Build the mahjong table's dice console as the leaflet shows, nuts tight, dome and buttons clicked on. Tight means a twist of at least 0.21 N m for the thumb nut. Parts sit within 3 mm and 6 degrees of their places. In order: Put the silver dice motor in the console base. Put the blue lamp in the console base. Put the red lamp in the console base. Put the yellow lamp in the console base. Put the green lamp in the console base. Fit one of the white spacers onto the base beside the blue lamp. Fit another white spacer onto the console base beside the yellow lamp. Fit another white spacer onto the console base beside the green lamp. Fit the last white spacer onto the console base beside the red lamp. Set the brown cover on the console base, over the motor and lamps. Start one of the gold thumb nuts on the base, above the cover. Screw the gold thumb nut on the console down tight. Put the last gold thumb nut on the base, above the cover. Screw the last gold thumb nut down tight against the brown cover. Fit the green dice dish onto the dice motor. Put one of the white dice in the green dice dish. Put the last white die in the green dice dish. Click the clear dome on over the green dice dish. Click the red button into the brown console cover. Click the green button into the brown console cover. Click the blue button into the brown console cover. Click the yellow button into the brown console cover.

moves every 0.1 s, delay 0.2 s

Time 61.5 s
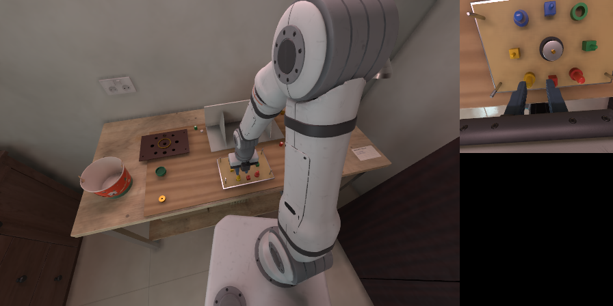C554 R515666339500600500598500520029e527525299 E505554

R543488527500508499500
R544491527500509500500
R544494527500509500500
R545496527500509499500
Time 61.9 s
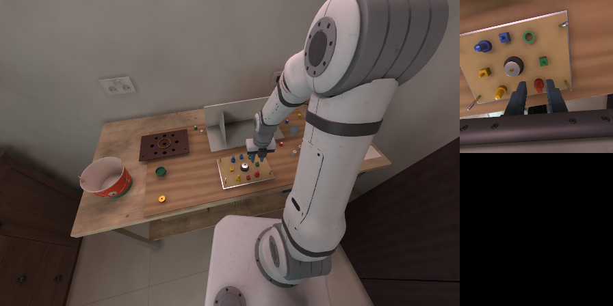C554 R533660351500600500599500510029e536524298 E505554

R545499527500510499500
R545503527500511499500
R545506526500511499500
R545509525500511499500
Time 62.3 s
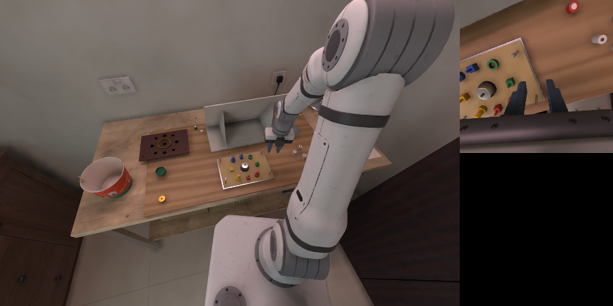C554 R553658362500600500600500495029e545526304 E505554

R545511524501512499500
R545512524501512500500
R545512524500511500500
R545511524500510499500
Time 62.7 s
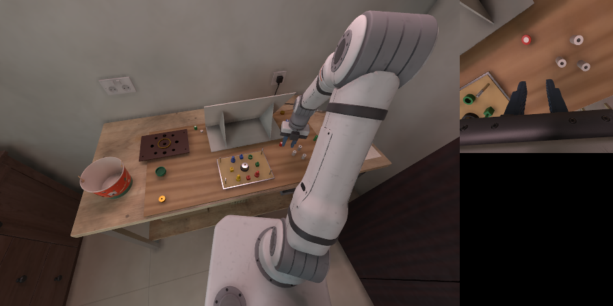C554 R572663373500600500598500478029e554532313 E505554

R545508524500510499500
R545505524501510499500
R546504524501509500500
R545503524500508500500
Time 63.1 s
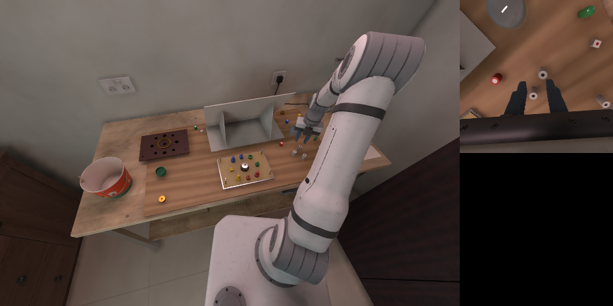C554 R592667384500600499593500463029e565542322 E505554

R545501524500507499500
R539500521500505499500
R530500516501504500500
R519500510
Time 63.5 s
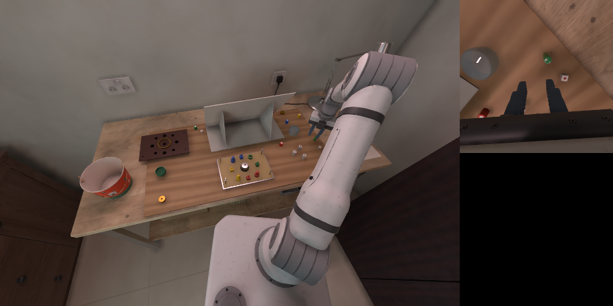C554 R612668394500600499588499452029e576552328 E505554

hold
R501499501500500499500
hold
hold
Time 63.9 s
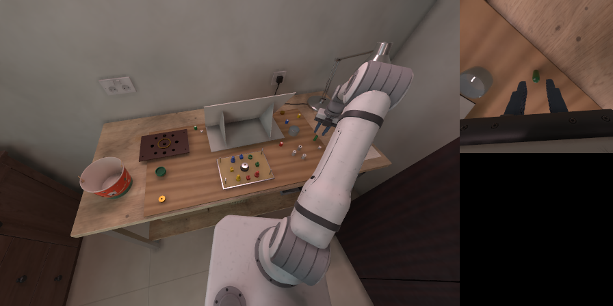C554 R619668398500600500587500450029e580557330 E505554

R500511500
R500522500
R500526500
R500521500
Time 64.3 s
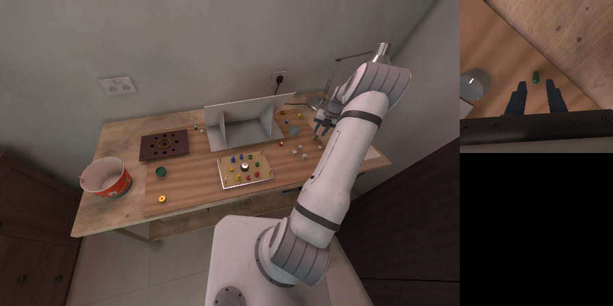C554 R619671398501600500587499450029e580558331 E505554

R500512499
hold
hold
hold
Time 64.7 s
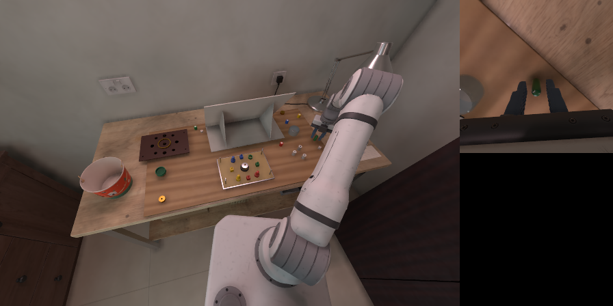C554 R619679398500600500587499450029e582563334 E505554

hold
R500500500500500500470
hold
hold
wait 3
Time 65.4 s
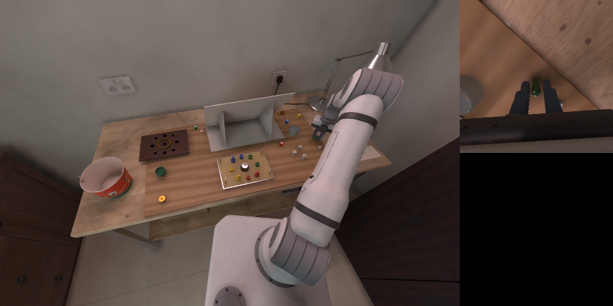C554 R619679398501600500587499450015e582563334 E505554

R499499500
R497495499
R493492497500499500500
R479489493500497500500
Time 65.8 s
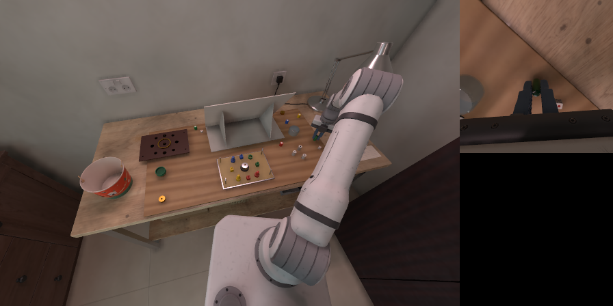C554 R618678398500600500587499450012e582563334 E505554

R465487489500495500500
R456485486500493500500
R454485484499491501500
R454485484499489501500
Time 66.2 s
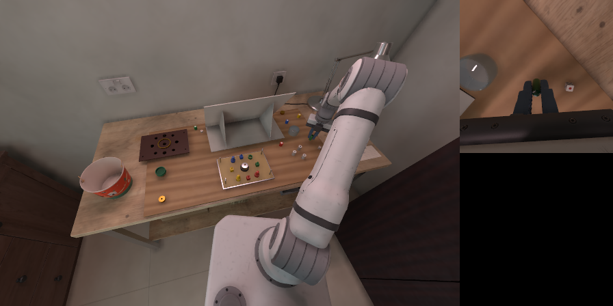C554 R608673394501600500589499455012e577556331 E505554

R453485485500488500500
R453485484500487500500
R454485483500487501500
R454485483500487501500
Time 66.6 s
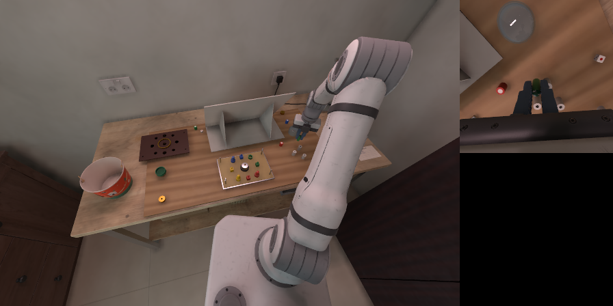C554 R587667388501600500596499471012e565545325 E505554

R454486482499487500500
R454488482499487500500
R454491482500487501500
R453494482500487501500
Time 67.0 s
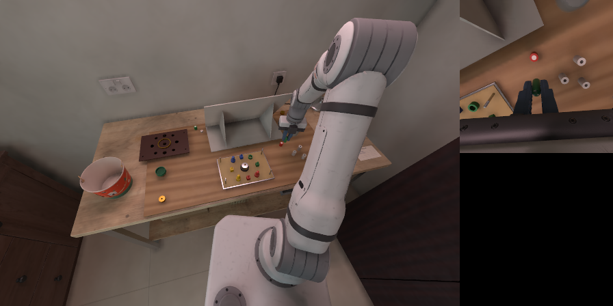C554 R569661381501600500599499488012e554536318 E505554

R452496482500488500500
R451500484500489500500
R452505485499490501500
R456513486499492501500
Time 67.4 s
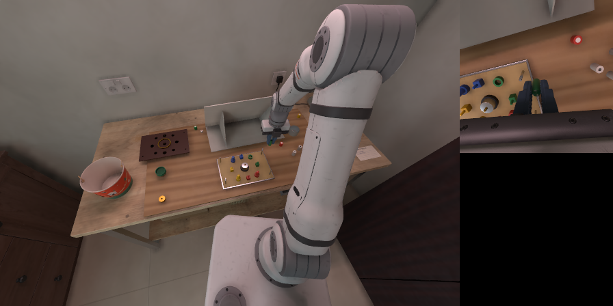C554 R546658372501600500600499509012e544530311 E505554

R462521489500493501500
R475524493500495500500
R489522497
R497515499500499501500
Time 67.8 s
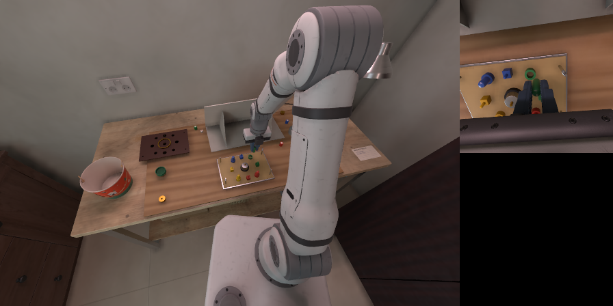C554 R528665367501600500598499521012e535530311 E505554

R500508500
hold
hold
hold
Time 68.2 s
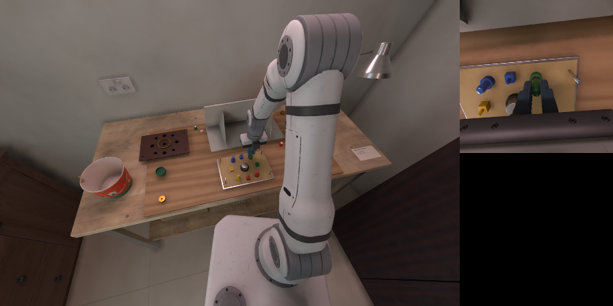C554 R527671367500600500597500523012e533534316 E505554

R500502500
R499503499
R499505499
R500506500
R500509500
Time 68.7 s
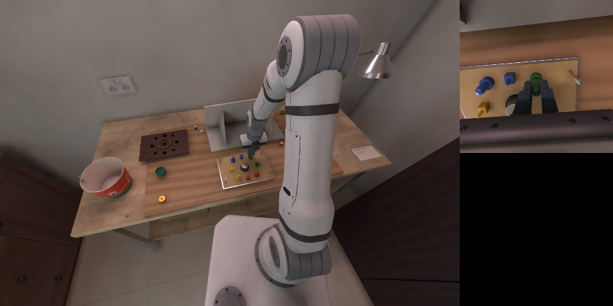C554 R527672367500600500597500523012e533534317 E505554

R500510500
R500506500
hold
hold
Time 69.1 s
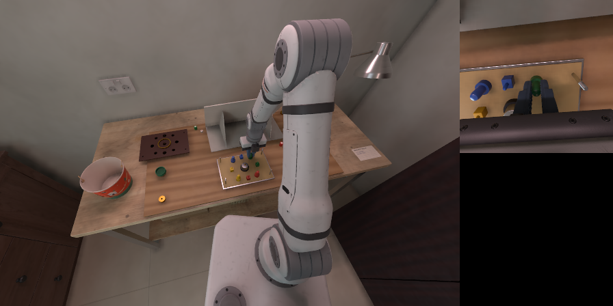C554 R527675366500600500597500523012e532536319 E505554

R500501500500500500520
hold
hold
hold
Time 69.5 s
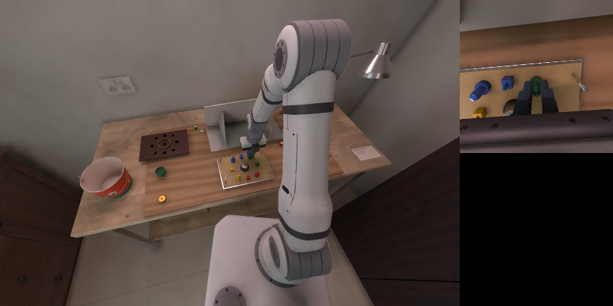C554 R526676367500600500597500523017e532536320 E505554

hold
hold
R500491500
R501478500
R509468500
